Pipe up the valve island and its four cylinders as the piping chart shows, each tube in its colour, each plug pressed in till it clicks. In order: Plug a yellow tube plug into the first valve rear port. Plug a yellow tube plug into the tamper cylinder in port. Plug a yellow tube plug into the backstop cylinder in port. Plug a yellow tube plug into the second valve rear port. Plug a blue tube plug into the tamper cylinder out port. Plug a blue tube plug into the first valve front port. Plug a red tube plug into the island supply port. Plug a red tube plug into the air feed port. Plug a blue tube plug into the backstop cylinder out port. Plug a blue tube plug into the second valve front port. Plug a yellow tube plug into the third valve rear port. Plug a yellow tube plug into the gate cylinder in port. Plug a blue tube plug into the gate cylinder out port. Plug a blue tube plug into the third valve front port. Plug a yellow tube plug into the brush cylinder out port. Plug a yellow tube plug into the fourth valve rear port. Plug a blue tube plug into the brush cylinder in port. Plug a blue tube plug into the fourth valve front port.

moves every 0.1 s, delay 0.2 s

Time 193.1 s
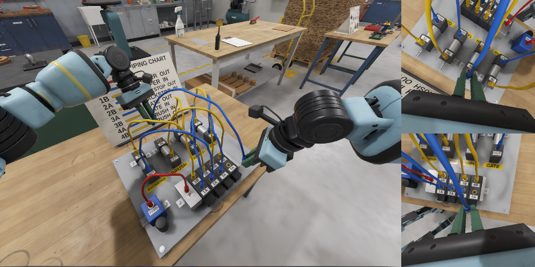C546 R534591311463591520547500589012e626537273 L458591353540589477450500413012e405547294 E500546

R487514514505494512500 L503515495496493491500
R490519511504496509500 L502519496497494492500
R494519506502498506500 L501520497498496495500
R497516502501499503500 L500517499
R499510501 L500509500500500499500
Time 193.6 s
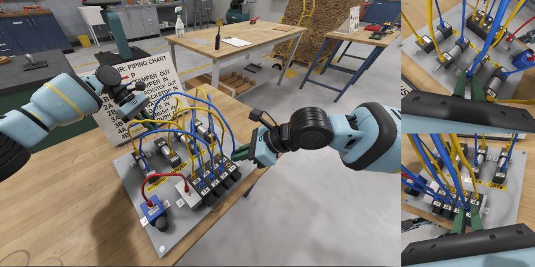C546 R527598320442578523535499594012e627547272 L459598349559577478464500407012e398557290 E500546

R500504500 L501503500
hold
hold
hold
hold
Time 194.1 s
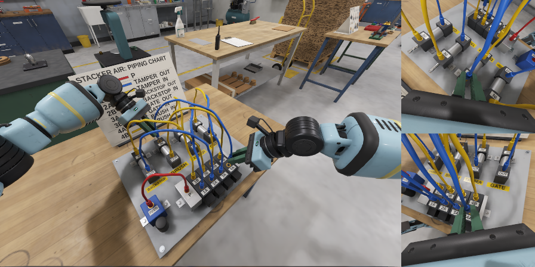C546 R527603321439576523534499594012e627550272 L459602349562576478466500406012e398560289 E500546

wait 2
R500502501 L500503500
R501505502499499500500 L500506501500500501500
R501507502 L500507501
R501507502 L500506501
R501506501 L500506501
R500505500 L500506501
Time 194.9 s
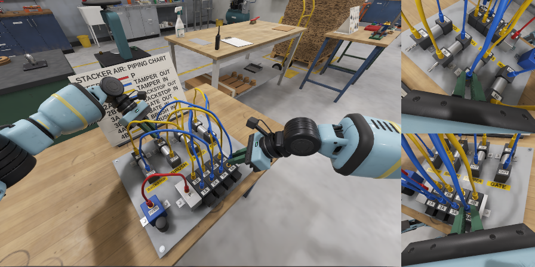C546 R527605321439576522534500594012e627551272 L459605349561576478466500406012e398560289 E500546

R500506500 L500506500
R500506500 L500505500
L500503500
hold
hold
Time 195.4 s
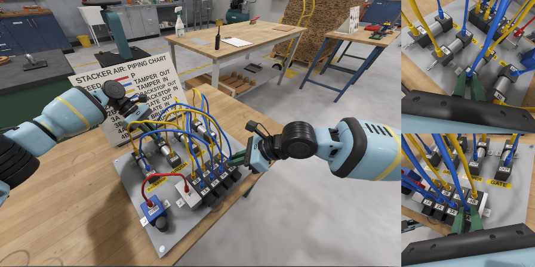C546 R527608322439576522534500594012e627552272 L459608350561576478466500406012e399562289 E500546

R500502500 L500502500
R500504500 L500504500
R500506500 L500506500
R500507500 L500508500e500499500
R500508500 L500509500
R500508500 L499508500
R500510500e498501502 L499510500
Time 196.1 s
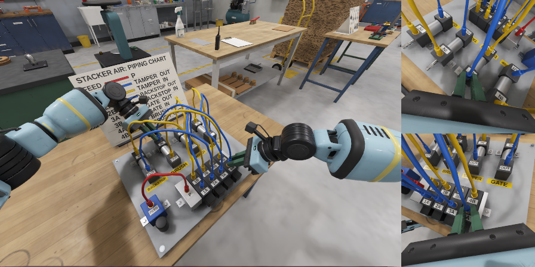C546 R527609322439576522534500594012e627553272 L459609350561576478466500406012e399562290 E500546

R500511500e498501502 L499512500
R500512500e498502502 L500512500
hold
L499508500
hold
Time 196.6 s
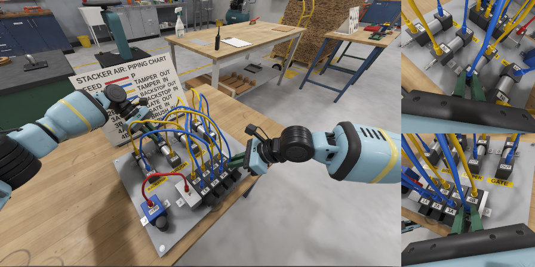C546 R527611322438575523534499594012e627553273 L459611350562575478466501406012e400563290 E500546

hold
R500503500499500500500 L499504500500500501500
R500500500 L500501499
R500499500 L500500499
hold
hold
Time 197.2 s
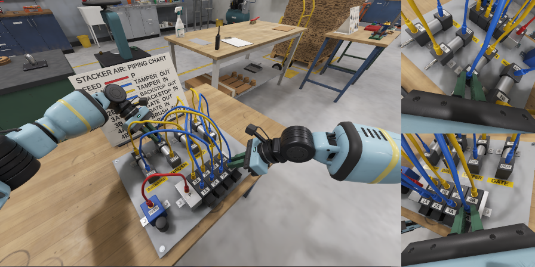C546 R527610321438575522534500594012e627553272 L459610350562576478466501406012e399563289 E500546

R500499500501499500510 L499500499500500500510
hold
L500499500
hold
hold
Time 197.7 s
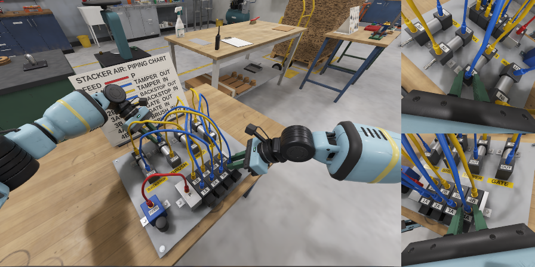C546 R527610322438575522533499594022e627553272 L459611349561576478466501406022e399563289 E500546

hold
R508492497 L492492503
R517484494 L484482506
R520481492 L482471506501499501500
R518482493 L484463504501498503500
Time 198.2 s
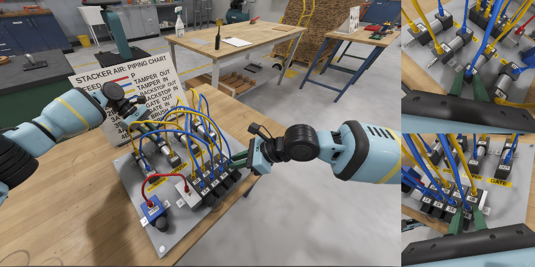C546 R530608321438575522533499594022e628552271 L457608350562576478466501406022e399562289 E500546

R513486495 L490456501501497505500
R508491497 L497453499502496506500e490472498
R506494498 L499453499502497505500
R506494498 L497457501501498503500
R507493498 L493470505499501498500
